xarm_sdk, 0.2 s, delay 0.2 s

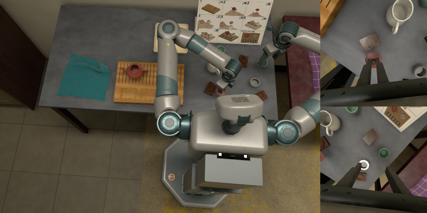R 504 -252 971, 0 0 -100, 50 -86 0, 80. L 355 -31 883, 0 -1 -100, 76 -64 1, 15. Base. Camera -226 232 2264, 32 4 -95, 8 -100 -2
right.set_servo_cartesian([504.1, -251.5, 971.5, -179.9, 0.0, 30.2])
right.set_gripper_position(531)
left.set_servo_cartesian([355.5, -30.7, 882.6, 179.6, 0.2, 49.9])
left.set_gripper_position(99)
base.move(0.0, 0.0, 0.0)

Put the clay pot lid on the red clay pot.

right.set_servo_cartesian([503.9, -251.5, 971.5, -180.0, 0.1, 30.2])
left.set_servo_cartesian([394.4, 82.8, 904.5, 179.9, -0.1, 49.9])
left.set_gripper_position(0)
base.move(0.0, -0.1, 0.0)
